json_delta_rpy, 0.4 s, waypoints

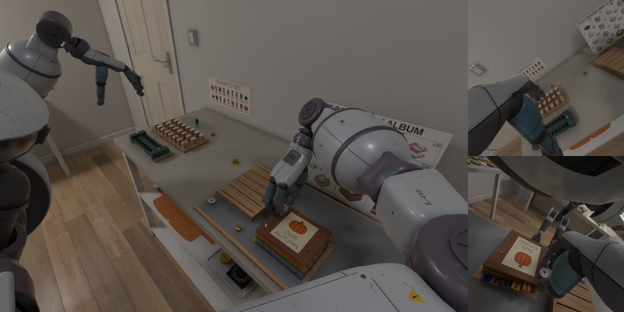R 679 -103 880, -3 2 -100, -100 6 3, 33, tips 21 31 153, 34 84 154, 9 85 154. L 491 527 1083, 0 0 -100, -100 0 0, 119, tips 21 14 152, 30 -130 154, 6 -130 154. Base. Camera 279 -374 1353, 53 65 -55, 76 -65 -3

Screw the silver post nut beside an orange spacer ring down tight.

{"right": {"position": {"x": 0.0, "y": -0.2, "z": -0.6}, "rotation": {"roll": -1.2, "pitch": -0.1, "yaw": 5.2}, "grip": 0.27, "thumb": {"thumb_x": 0.1, "thumb_y": -0.2, "thumb_z": 0.0}, "index": {"index_x": 0.0, "index_y": 0.5, "index_z": 0.0}, "middle": {"middle_x": 0.0, "middle_y": -0.3, "middle_z": 0.0}}, "left": {"position": {"x": -0.4, "y": -0.3, "z": -0.2}, "rotation": {"roll": -0.1, "pitch": -0.1, "yaw": 0.0}}}
